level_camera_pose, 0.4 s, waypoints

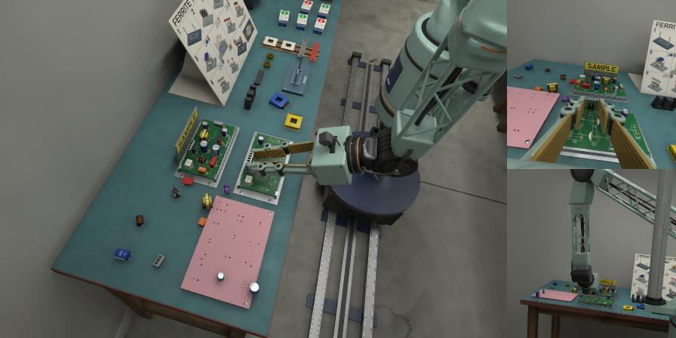R 67 712 495, -84 49 23, 26 0 97, 33. Base. Camera 772, 6 84 55, 100 -7 0
R517678374416549523526500597033 B500500500

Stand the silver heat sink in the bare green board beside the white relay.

R517679374416549523527500596023
